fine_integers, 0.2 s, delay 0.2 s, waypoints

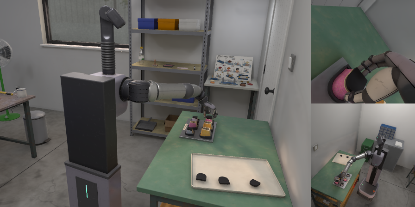R 629 -388 885, 2 -1 -100, 25 -97 1, 43, tips 12 6 105, 19 63 106, 5 61 105, -8 35 50. Base. Camera -926 -713 1505, 86 40 -33, 43 -90 2
62871,-38815,88545,31088,3896,304,4297,1164,620,10486,1944,6263,10554,484,6090,10548,-818,3454,4986,0,0,0

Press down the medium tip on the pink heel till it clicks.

62699,-38454,89745,31085,3900,309,6111,1270,172,10491,1943,7584,10551,483,7601,10544,-817,3390,5443,-30,24,1
